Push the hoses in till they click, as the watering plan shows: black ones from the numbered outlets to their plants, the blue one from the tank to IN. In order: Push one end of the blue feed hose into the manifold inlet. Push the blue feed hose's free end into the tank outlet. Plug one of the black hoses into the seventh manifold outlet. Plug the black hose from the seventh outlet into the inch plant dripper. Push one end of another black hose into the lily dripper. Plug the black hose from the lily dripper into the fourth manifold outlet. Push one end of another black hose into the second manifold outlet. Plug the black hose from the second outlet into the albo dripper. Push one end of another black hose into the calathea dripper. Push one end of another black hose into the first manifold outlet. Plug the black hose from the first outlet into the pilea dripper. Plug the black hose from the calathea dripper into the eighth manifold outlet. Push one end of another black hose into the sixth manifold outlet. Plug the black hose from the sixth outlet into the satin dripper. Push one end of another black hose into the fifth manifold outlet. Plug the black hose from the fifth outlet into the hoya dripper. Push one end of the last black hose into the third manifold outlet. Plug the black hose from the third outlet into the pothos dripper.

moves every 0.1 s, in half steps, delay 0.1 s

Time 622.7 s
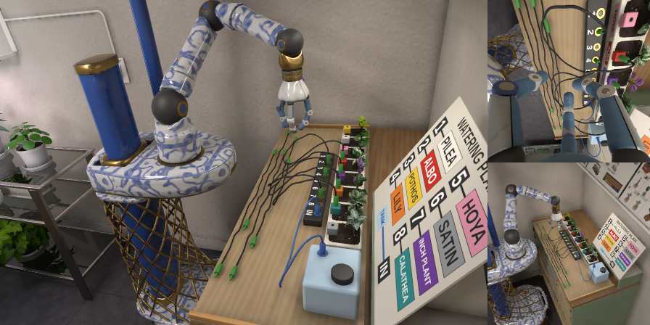C530 R530617498501600498556498418034t500455647i513508647m486508646e475535556

R486596556500566497500e498564557
R487594553500562497500e494562552
R486584548500554497500e493556542
R489570540500546497500e491548533
R493552532500536497500e492536525
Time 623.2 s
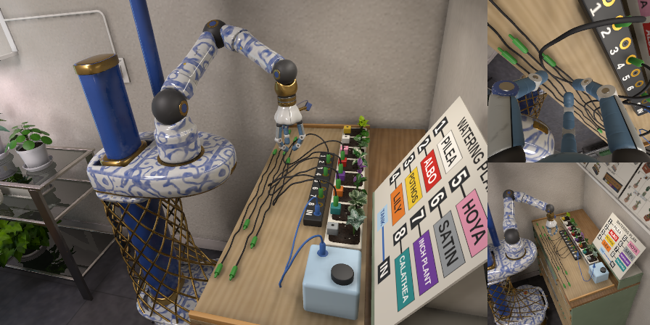C530 R527641512500600497503497400034t500455647i513508647m486508646e473552570

R494538524502526499500e494528518
R496522514502514499500e496512508
hold
hold
hold
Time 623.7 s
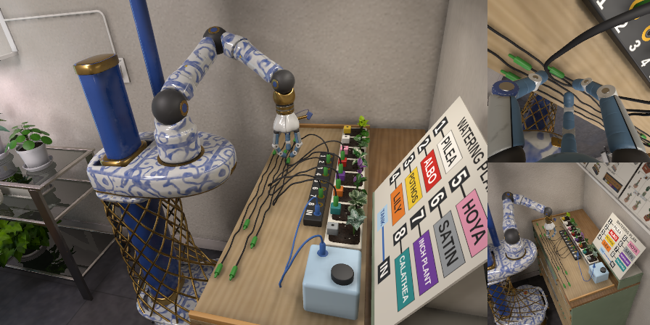C530 R526648516500600498487498401034t500455647i513508647m486508646e472558574

hold
R502480506
R504460517500502500500
R506442526500504500500
R509432536500504500500e465480505
R515432558500506500500e461490512
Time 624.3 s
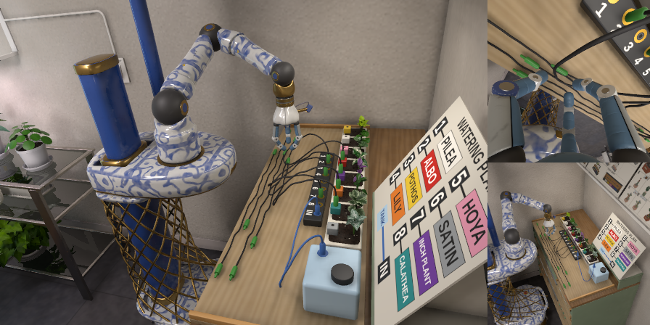C530 R526641519500600498486498401034t500455647i513508647m486508646e468555574

R521442581500510500500e460498515
R525470599500512500500e469512518
R528498609503512500500e477526522
R526532600503510500500e490538522
R522558583502508499500e498544520
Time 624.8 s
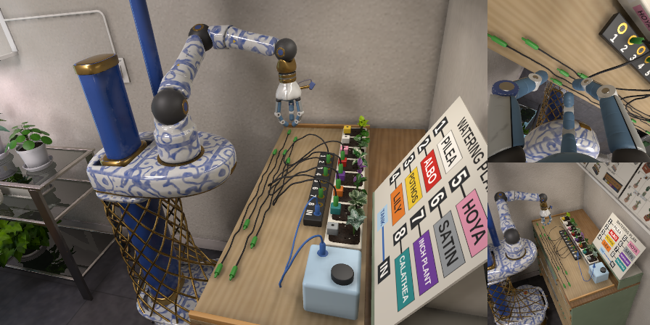C530 R532630541500600497477497403034t500455647i513508647m486508646e459556579

R517566561502508499500e503542516
R512564545e505538512
R507554530502504499500e506530508
R505542522e505524506
R505522512e503512503
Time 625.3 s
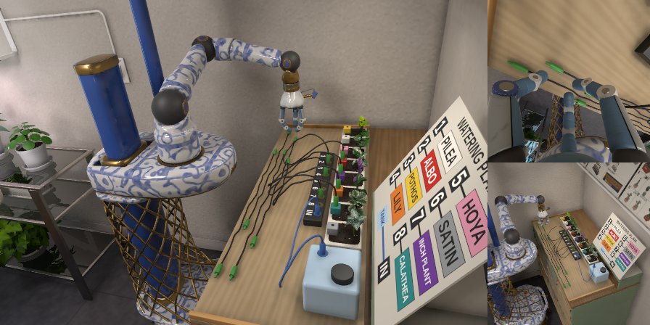C530 R536645557499600497471497404034t500455647i513508647m486508646e459567583

Re498504501
hold
hold
R499516498
R497530497503500500500
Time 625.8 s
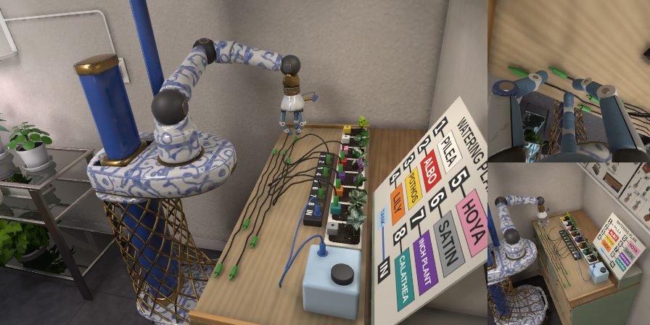C530 R536648558499600498471498404034t500455647i513508647m486508646e459568583

R499534496
R499530496
R499524498
R500516500
R500510500
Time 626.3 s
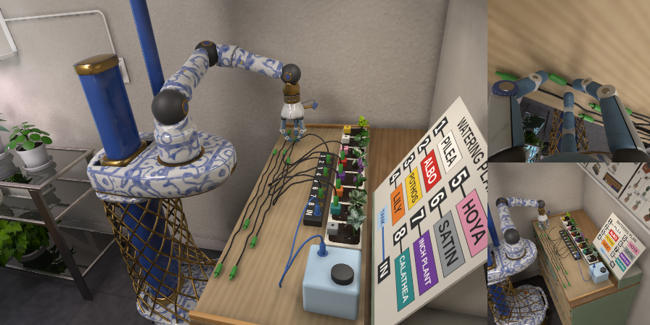C530 R536656558499600499470499404034t500455647i513508647m486508646e461571584

hold
hold
hold
Ri496498500m504498500
Rt500501499
Ri496498500m504498500
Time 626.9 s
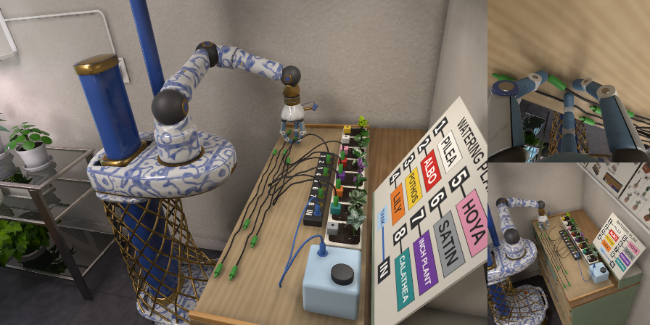C530 R536657558499600499471499404034t500455647i513507647m487508646e461572584

Rm503498500
Rt500501500
Rt500501501i499499500
hold
Rt500501502
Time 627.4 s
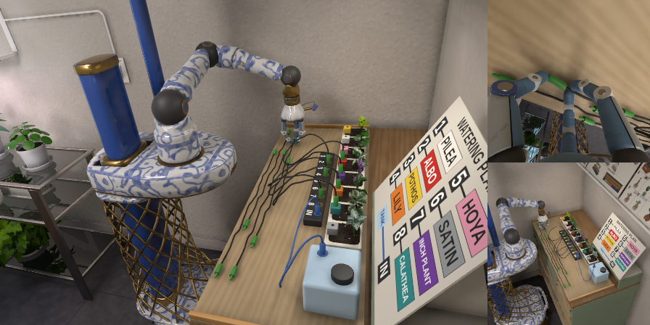C530 R536657558499600499471499404028t500455646i510506647m491506647e461572584

hold
hold
Rt500500499
Rt500499498
R499500498500502500500t500498497
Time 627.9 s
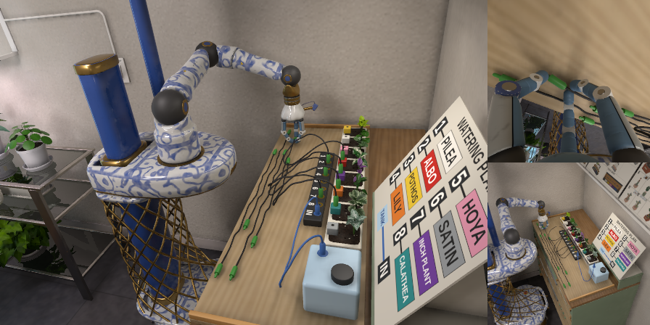C530 R536657558499600499471499404028t500456648i509505647m491505647e461571584

R499498496513502497500t500498497e505490496
R498494494528500493500
R497492490535498489500t500500501
R497492490537500488500t500501502e526460475
R497494490538500489500e529466476
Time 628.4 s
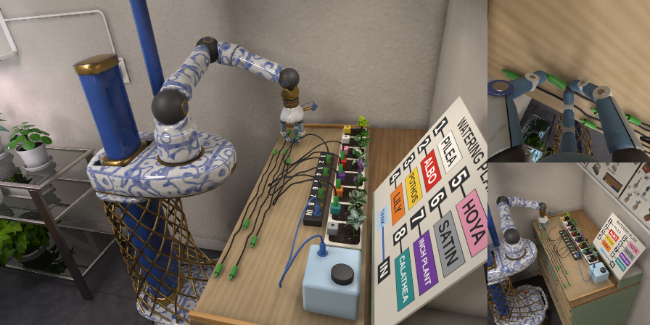C530 R536656557505599516471516406029t500454644i509505647m490505647e463566581

R497494490538500489500e538470471
R498494491538500489500e543474470
R496494493538500489500e547482469
R496494493538500489500e551490465
R498492491538498489500e556496461
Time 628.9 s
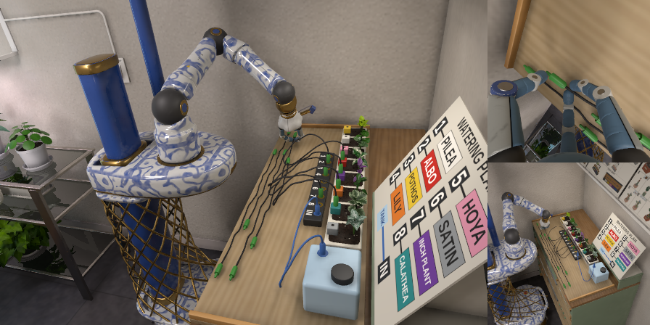C530 R535653556515586548474550418028t500455646i509505647m490505647e473559574

R496492493536498491500e558502460
R496494493534500490500e553506464
R496496495522500495500
R499498498
hold
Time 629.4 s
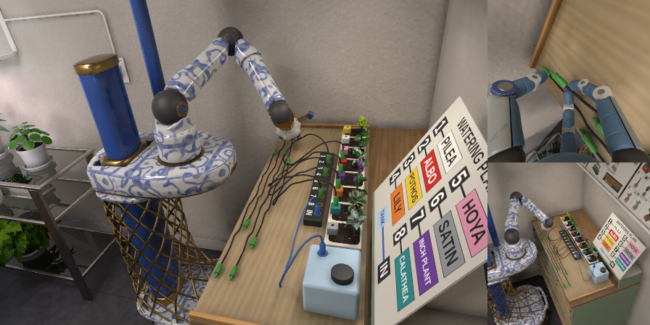C530 R535651555522567571480574436028t500455646i509505647m490505647e486559565

hold
hold
hold
hold
Rt500508500i497499499m503499499
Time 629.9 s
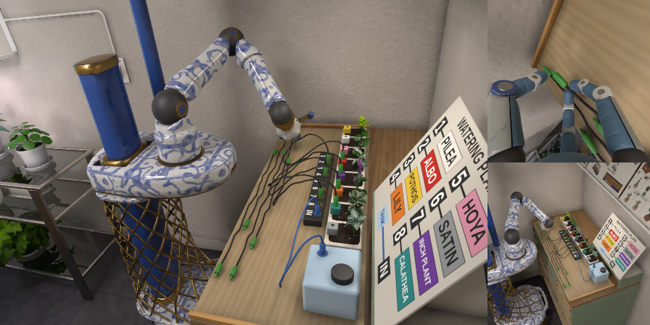C530 R535651555522567571480575436028t500455646i509505647m490505647e486559565

Rt500504503m503499500
Rt500504503
Rt500504503
Rt500504502
Rt500506501
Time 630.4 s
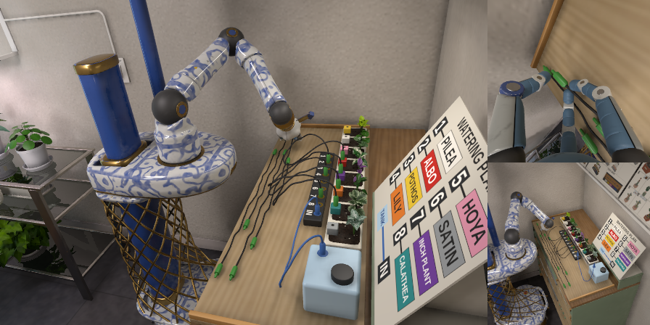C530 R535651555522567571480575436023t500460649i509504647m492504647e486559565

Rt500507501
Rt500509500
Rt500509499
Rt500510499
Rt500510498
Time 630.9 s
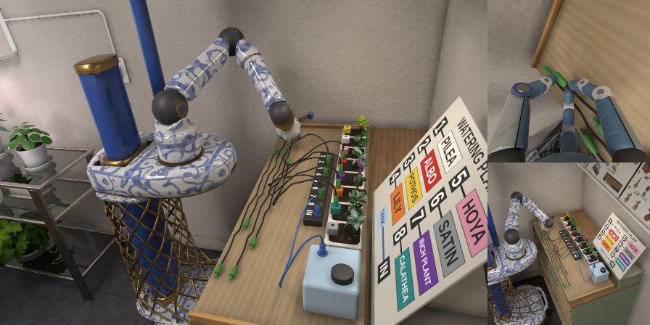C530 R535651555522567571480575436016t500471650i509504647m492504647e486559565

Rt500509499
R500498500t500509497i496499499m504498499
R500488500t500511498i494497499m506497499
R500476500t500509498i493497499
R499464498497500500500t500507499i492497499m507496499
